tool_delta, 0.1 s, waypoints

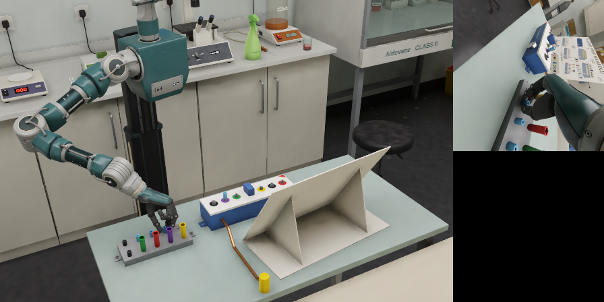R -225 928 1184, 13 92 -36, 94 0 34, 7, tips 15 34 125, 24 56 126, 7 57 126, -10 40 66, -21 39 60. Base. Camera 968, -2 49 87, 100 4 0

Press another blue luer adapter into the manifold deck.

R499499501500499500493t501513496i498493497m499495497r500500497l501500497 B500500500
